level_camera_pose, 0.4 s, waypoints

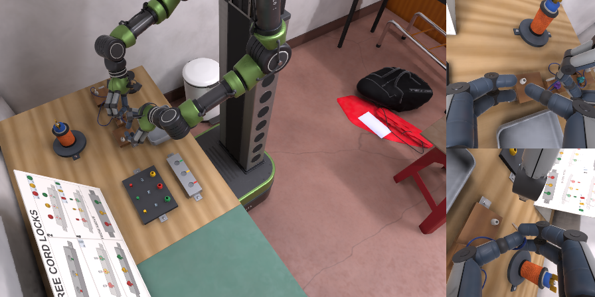R -362 908 737, -8 60 -80, -23 -79 -57, 0, tips 0 -5 128, 12 6 131, -12 2 129. L -322 917 690, -74 67 1, -23 -28 93, 10, tips 0 14 130, 12 -13 130, -12 -13 131. Base. Camera 1018, 0 83 56, 100 0 0
R410727434492560420477421443000t500500500i500500500m500500500 L420729422426567501477472593010t500500500i500500500m500500500 B500500500

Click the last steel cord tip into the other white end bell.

R408734431472581449481443420000t500506496i500494497m500496498 L422732408426567501476473593010
